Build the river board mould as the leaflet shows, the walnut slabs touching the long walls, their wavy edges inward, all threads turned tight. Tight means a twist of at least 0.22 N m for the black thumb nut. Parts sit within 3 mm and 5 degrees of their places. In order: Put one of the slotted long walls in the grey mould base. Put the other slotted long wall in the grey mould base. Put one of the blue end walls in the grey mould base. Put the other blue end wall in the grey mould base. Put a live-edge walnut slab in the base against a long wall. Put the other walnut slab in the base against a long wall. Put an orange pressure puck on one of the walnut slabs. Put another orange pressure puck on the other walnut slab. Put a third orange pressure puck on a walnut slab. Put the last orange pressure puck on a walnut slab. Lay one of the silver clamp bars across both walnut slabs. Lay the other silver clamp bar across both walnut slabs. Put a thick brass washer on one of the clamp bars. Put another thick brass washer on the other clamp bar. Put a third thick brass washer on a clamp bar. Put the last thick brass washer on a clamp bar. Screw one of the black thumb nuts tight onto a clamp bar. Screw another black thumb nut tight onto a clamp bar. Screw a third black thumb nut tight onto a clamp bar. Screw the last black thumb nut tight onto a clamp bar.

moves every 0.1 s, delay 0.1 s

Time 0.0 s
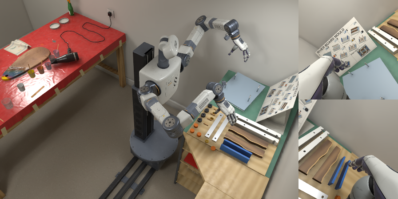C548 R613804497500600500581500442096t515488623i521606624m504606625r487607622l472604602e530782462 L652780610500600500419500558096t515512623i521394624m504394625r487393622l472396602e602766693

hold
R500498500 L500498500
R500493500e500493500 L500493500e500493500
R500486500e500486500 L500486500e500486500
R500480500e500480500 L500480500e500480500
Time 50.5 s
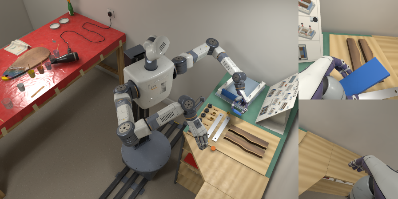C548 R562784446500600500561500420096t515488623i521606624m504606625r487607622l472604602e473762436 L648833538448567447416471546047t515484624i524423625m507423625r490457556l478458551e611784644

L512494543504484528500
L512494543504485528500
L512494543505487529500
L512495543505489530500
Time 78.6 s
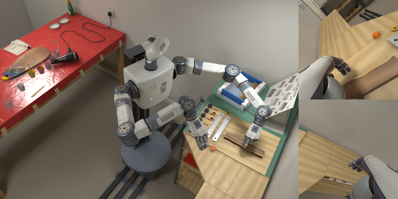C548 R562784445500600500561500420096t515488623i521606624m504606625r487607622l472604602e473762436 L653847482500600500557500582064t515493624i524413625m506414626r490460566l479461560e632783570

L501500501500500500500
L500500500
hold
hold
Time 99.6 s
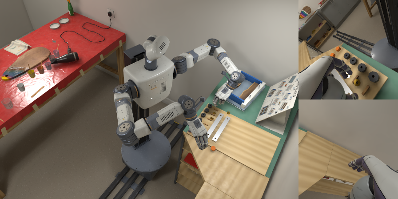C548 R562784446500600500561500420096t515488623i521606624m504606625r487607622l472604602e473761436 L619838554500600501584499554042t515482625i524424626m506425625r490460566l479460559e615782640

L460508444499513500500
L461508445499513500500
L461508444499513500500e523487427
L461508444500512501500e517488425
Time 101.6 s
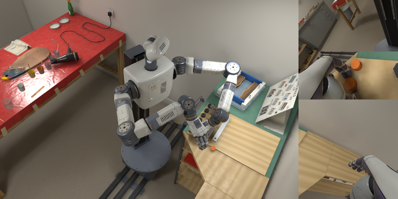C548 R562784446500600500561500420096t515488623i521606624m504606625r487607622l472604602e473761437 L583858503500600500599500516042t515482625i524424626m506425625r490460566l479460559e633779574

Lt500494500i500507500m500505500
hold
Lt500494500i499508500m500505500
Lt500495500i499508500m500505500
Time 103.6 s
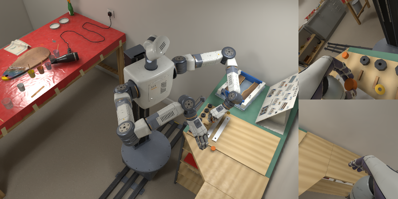C548 R562784446500600500561500420096t515488623i521606624m504606625r487607622l472604602e473761436 L610845526500600499594500535023t515474624i524436626m506435625r490459558l479459552e631775606

L552488542501490500500
L551489543501490500500r500499499
L552489544501490500500
L552488543501490499500
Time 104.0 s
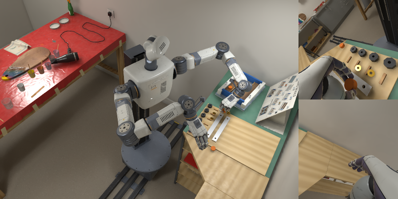C548 R562784446500600500561500420096t515488623i521606624m504606625r487607622l472604602e473762436 L631840544499600500588501548023t515474624i524436626m506435625r490458556l478458551e625778625

L552488543501490499500
L552488543501490499500
L552489542501490500500
L552491543501490500500
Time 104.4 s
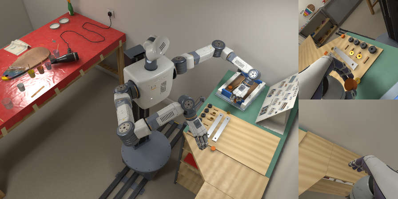C548 R562784446500600500561500420096t515488623i521606624m504606625r487607622l472604602e473762436 L652835563500600500580500560023t515474624i524436626m506435625r490458556l478458551e620780633

L551496542501490500500
L548507539501491499500
L542518534501492499500
L528524522501495499500
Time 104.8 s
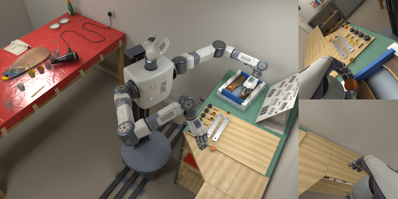C548 R562784446500600500561500420096t515488623i521606624m504606625r487607622l472604602e473762436 L672835580500600500571501571023t515474624i524436626m506435625r490458556l478458551e621779631

Re499500500 L514524510e506498488
L504515501
L501505499
hold
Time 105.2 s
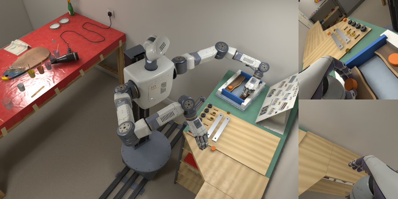C548 R562784446500600500561500420096t515488623i521606624m504606625r487607622l472604602e473761437 L677843584500600500569500573023t515474624i524436626m506435625r490458556l478458551e624779627

hold
L500501500499500497500
L499502499498500495500t500487497r499499499
L498506499497500494500
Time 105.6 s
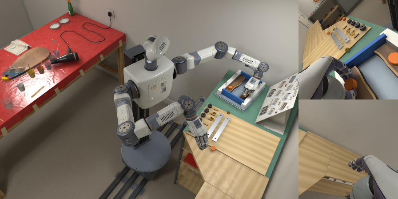C548 R562784446500600500561500420096t515488623i521606624m504606625r487607622l472604602e473761437 L677843584503600500569498573023t515474624i524436626m506435625r490458556l478458551e623779628

L498510500497500494500
L499513500498500496500
L500513500
L500509500
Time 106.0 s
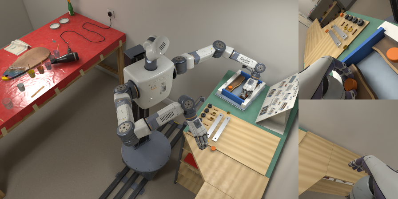C548 R562784446500600500561500420096t515488623i521606624m504606625r487607622l472604602e473761436 L677847584509599496568496573023t514474624i524437626m506435625r490457556l478458551e621780632

hold
hold
hold
Lt502490498i500506499m500504499
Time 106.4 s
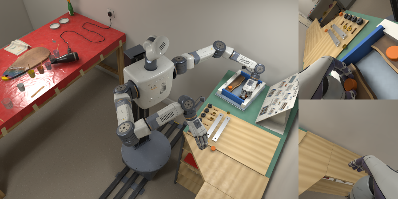C548 R562784446500600500561500420096t515488623i521606624m504606625r487607622l472604602e473761437 L677849584510599496568496573023t513474624i524437626m506435625r490457556l478458551e621780632

L500501500t501497500i500502500m500501500
Lt500501500i500499500m500499500
Lt500503500i499496500m500497500
L500499501t500504500i499494500m500495500
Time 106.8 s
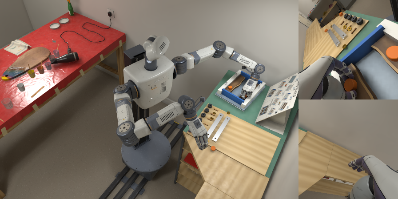C548 R562784446500600500561500420096t515488623i521606624m504606625r487607622l472604602e473761437 L677849584509599496568496573026t513476625i524436626m506434625r490457556l478458551e621780632

L500496500t501509500i500487500m500490500r500501504l500501502
L500488498t501505500m500493500r500501503l501502505
L497480495500498500500i500494500r500502506l500501504
L489471485501494500500r500501504
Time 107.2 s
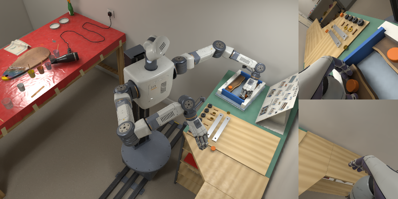C548 R562784446500600500561500420096t515488623i521606624m504606625r487607622l472604602e473761437 L677845583510599496568496573043t514483625i524424626m506425625r490458559l478460554e621780632

L481468473501490500500i500501500l500500502
L472475460501485500500t501499500r500500502
L466488451502481500500r500500502
L463499446502479500500r500500502l500500502
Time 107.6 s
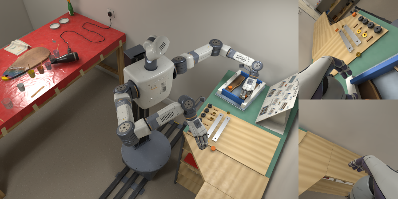C548 R562784446500600500561500420096t515488623i521606624m504606625r487607622l472604602e473761436 L668835571510599500555495583042t515482625i524424626m506425625r490460563l478460557e617781638

L463505445501479500500r500500502
L463507445501479500500r500500502
L462507445501479499500l501500501
L462508445501480498500
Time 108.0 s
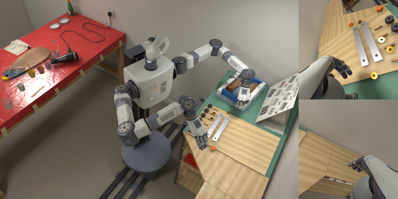C548 R562784446500600500561500420096t515488623i521606624m504606625r487607622l472604602e473761437 L653836548510599506528491596042t515482625i524424626m506425625r490460566l478460559e617781638

L462508444501479498500l501501501
Re500501500 L462508445501479498500e521490464
L462508446501479498500
L463506445501479497500
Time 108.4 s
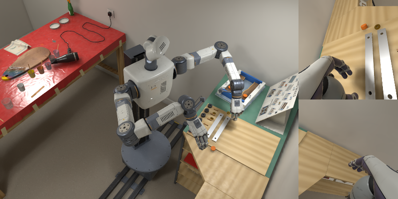C548 R562784446500600500561500420096t515488623i521606624m504606625r487607622l472604602e473761437 L637839526510599512499488599042t515482625i524424626m506425625r490460566l479461560e623778627

L462508445501479498500
L463507445501479497500
L463507446501479497500e510490418
L463507446501480496500
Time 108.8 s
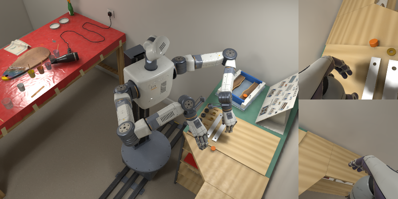C548 R562784446500600500561500420096t515488623i521606624m504606625r487607622l472604602e473762437 L622842503510598517469487594042t515482625i524424626m506425625r490460566l479461560e632774601

L462507445501480495500
L464509449502481496500e485502416
L468510454501482496500e479504425
L477511466501487497500e480505445
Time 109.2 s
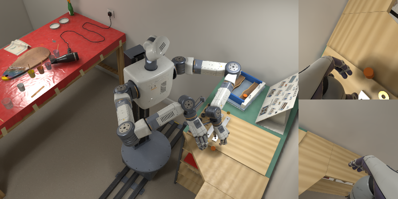C548 R562784446500600500561500420096t515488623i521606624m504606625r487607622l472604602e473762437 L607846482510597522444487582042t515482625i524424626m506425625r490460566l479461560e631772565

L484511478500492498500
L493506491500496499500
hold
hold
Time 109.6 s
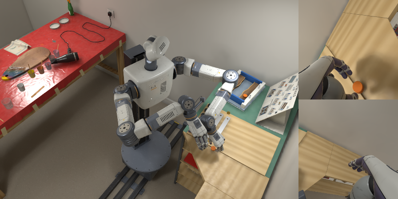C548 R562784446500600500561500420096t515488623i521606624m504606625r487607622l472604602e473762437 L601849474510597524435488575042t515482625i524424626m506425625r490460566l479461560e624774548

L501500500
L500502500
L501510502499498499500
L501518505499497499500
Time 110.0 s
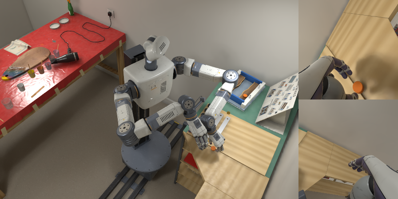C548 R562784446500600500561500420096t515488623i521606624m504606625r487607622l472604602e473762436 L602850474510597524435489575042t515482625i524424626m506425625r490460566l479461560e624775548

L502523506499498499500
L502523506
L502515504
hold
